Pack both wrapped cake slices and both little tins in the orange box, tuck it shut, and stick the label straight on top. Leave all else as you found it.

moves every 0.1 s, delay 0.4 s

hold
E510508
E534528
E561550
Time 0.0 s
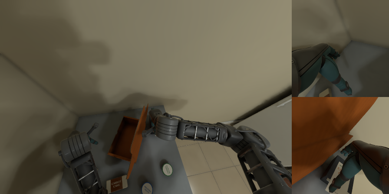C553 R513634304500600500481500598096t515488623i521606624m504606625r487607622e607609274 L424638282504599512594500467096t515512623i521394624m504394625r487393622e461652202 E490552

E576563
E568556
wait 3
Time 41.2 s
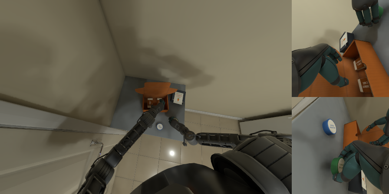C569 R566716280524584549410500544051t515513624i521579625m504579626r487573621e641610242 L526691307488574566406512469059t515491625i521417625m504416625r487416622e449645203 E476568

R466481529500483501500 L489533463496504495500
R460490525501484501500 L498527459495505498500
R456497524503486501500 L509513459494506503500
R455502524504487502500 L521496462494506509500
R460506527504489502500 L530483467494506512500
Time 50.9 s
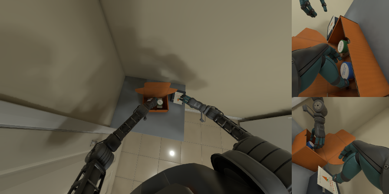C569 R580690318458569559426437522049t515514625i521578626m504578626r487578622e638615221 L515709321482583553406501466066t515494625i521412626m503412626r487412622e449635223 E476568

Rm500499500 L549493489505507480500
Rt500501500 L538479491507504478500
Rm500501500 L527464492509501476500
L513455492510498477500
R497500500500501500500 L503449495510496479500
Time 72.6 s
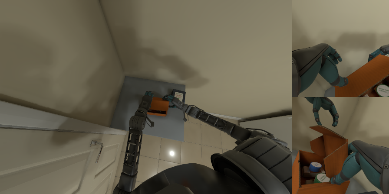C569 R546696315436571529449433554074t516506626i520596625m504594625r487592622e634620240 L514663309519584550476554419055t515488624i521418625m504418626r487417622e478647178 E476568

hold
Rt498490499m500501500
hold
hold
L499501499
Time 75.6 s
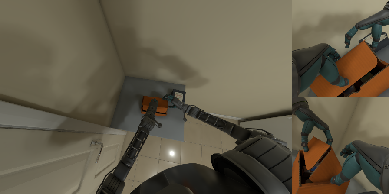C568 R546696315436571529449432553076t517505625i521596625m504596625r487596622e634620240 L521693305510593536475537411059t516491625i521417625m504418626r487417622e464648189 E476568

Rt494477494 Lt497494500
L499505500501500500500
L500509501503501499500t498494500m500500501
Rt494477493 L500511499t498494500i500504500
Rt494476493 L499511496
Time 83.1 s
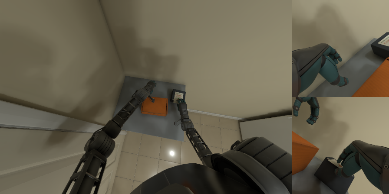C569 R575708321494564576495423564016t515531625i521562626m504562625r487561622e593639200 L518688342516596521459526413056t515489624i521417626m504418625r487417622e452624238 E476568

Rt500506498i500496498m500499499
Rt501511496i499493497m500498498r501497499
Rt501514495i499491496m501496498
Rt501511496i499490496
Ri499489496m500496499r500496498
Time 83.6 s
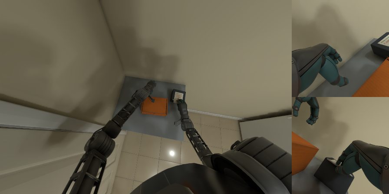C569 R575707321494564577495423564005t515536625i521556626m504556626r487552622e593639200 L518688342516596521459526413056t515489624i521417626m504418625r487417622e452624238 E476568

hold
hold
R501488502 L501499500500504499500t500488500i500512500m500512500r500512500e494493506
R502472505 L502499500501507498500e489486512
R501457506 L501500501501509497500t500489500i500512500m500511500r500511500
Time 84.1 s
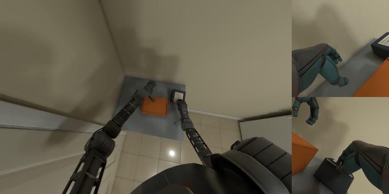C569 R575707321494564577495423563000t516541623i521555625m504555625r488551622e593639200 L519688342516596521459526413056t515489624i521417626m504418625r487417622e452624238 E476568

R500451505t501509497 L501500500501509496500t500498500i500503500m500501500
R495450503501501500500i500492497m500497499 L501499500501509496500t500493499i500505499m500502500
R486455500503500501500e494492484 L501500500501509497500t500500499i500502500m500501500
R470467495506497501500e501494491 L501500501501509497500t500496499i500504499m500503499
R458481492507495501500e503497497 L503500500501509496500t500499500i500501500m500501500
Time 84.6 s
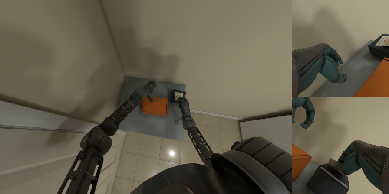C569 R576696323494564576495423564000t515542623i520553625m504553624r488548620e594637195 L520687341520596521452528417033t515478625i521429626m504430625r487429622e449619242 E476568

R450494490506496502500e498501502 L503500499501509496500t500495500i500502500m500501500
R448502489504497503500e496504505 L503500499501509497500t500501501i500498501m500500501
R448507489502498503500e494507508 L503500500502509497500e515499502
R448509490501499503500e491508510 L503501500502509497500i500498500
R449510491501499503500e492510513 L501500501501505498500
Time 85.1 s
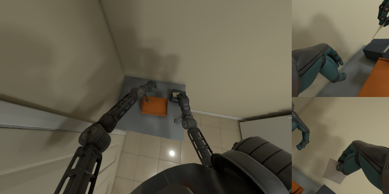C569 R564676321490559580494419559000t515542623i520553625m504553625r488548620e592633188 L520687342529594519441533426025t515473624i521434625m504432625r487431622e450617244 E476568

R452510491501499502500e495511516 L501500500500502499500
R459508491500499502500e498510517
R468506493500499502500e499508516
R482504497e500505510
hold
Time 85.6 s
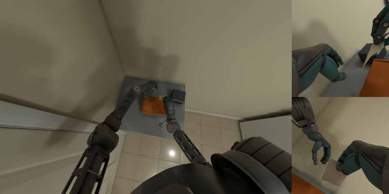C569 R536679316485555582497417555000t515542623i520553625m504553625r488548620e588637193 L522687342537592516433538436027t515474625i521432626m504432626r487431622e458617244 E476568

hold
hold
hold
R500509498e506502508
R501519495501500500500e511504516
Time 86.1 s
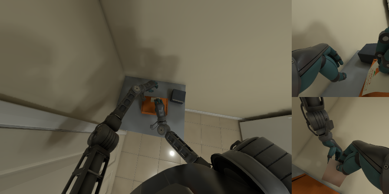C569 R522682313483554582498416555000t515542623i520553625m504553625r488548620e587640199 L522687342537591516433538437027t515474625i521432625m504432626r487431622e458617244 E476568

R501522493t500508497m501496498e511504517
R500520490e510503515
R498519488e509503514
R498519487e507503513
R498517487e506503513
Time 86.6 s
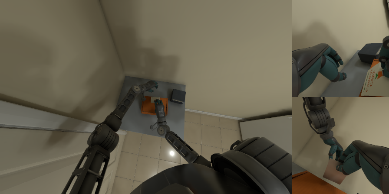C569 R523686312483554582498416554000t515542623i520553625m504553625r488548620e590641202 L522687342537591516433538437027t515474625i521432625m504432626r487431622e458617244 E476568

R499514489e505502512
R500509493e503501507
Re501500503
hold
hold
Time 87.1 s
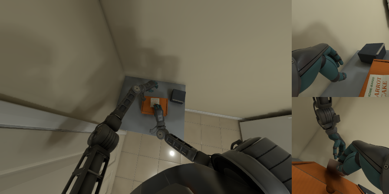C569 R522697305483554583499416554000t515541623i520552625m504553625r488548620e595643211 L522687342537591516433538437027t515474625i521432625m504432626r487431622e458617244 E476568

L503505489e484504496
L507511476e473509491
L508516469
L510515470500500500500
L509518475
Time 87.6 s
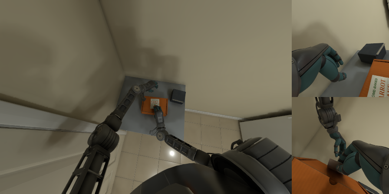C569 R522698304483554583499416554000t515541623i520552625m504553625r488548620e595643212 L522687342537591516433538437027t515474625i521432625m504432626r487431622e456618244 E476568

L506523481
L503523489
L501519496
L500511500
Lt499502500
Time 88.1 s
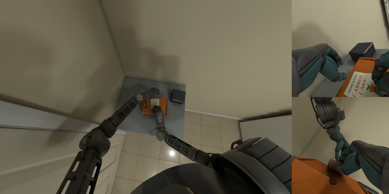C569 R522698304483554583499416554000t515541623i520552625m504553625r488548620e595643211 L526695328537592516433538436027t515474625i521432625m504432626r487431622e448622238 E476568

Lt498505501
Lt498508502
Rt500506498i500494498m500498499 Lt498510502
Rt500502499i500498499m500499499 L499504498t498511502
Rt500499500i500501500m500501500r500501500 L499505498t498512502
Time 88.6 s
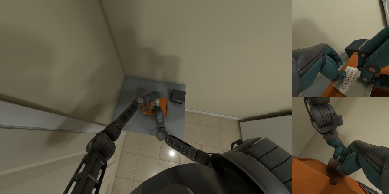C569 R522698304483554583499416554000t515541623i520553625m504552624r488548620e595643211 L527702326537592516433538437022t516469623i521432625m504432626r487431622e453626235 E476568

Rt500497500i500503500m500503500r500504500 Lt498513502
Rt500495500i500505500m500506500r500506500 Lt497514502
Rt500490501i500509500m500509501r500513501 Lt497514502
Rt500489501r500512501 Lt497515502
Rt499490501m500505501 Lt497516502
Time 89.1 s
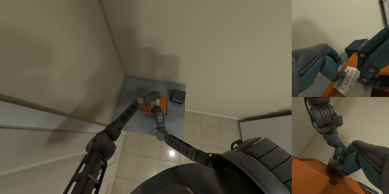C569 R522698304483554583499416554000t515540623i521553625m504553624r488548620e595643211 L528702326537592516433538437022t516469623i521432625m504432626r487431622e453626235 E476568

Rt499493500 Lt497517502
Lt497517502
Rt499498500 Lt497518502
Rt499500500 Lt497519502
Rt499501500
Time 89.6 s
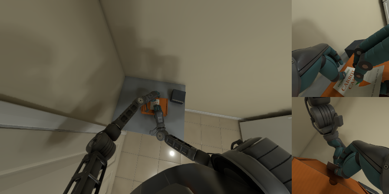C569 R522698304483554583499416554021t516527624i521563625m504563625r488563621e595643211 L528702326537591516433538437023t515471623i521432625m504432626r487431622e453626235 E476568

Rt499502500 Lt497520502
Rt499503500
Lt497520502
R500501498t498502500 Lt497521502
Rt498502501
